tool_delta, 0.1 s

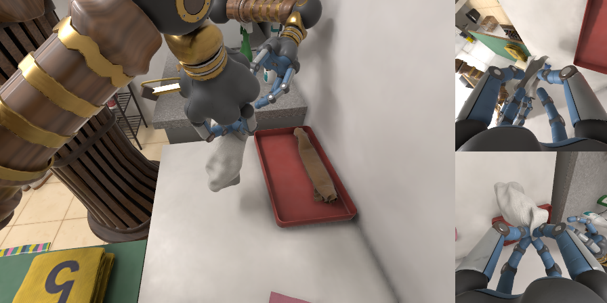R -2 287 348, 18 90 40, 68 -41 62, 9, tips 0 -15 175, 15 1 174, 0 14 174, -10 -1 173. L 60 337 514, -55 54 -64, 46 83 31, 43, tips 0 32 179, 32 0 179, 0 -31 179, -31 0 179. Base. Camera 1419, -4 74 68, 100 5 0

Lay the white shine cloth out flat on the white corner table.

R500500500500500500491t500512493i481499488m500481488r515502491 L491494504506500504501t500500500i500500500m500500500r500500500 B500500500
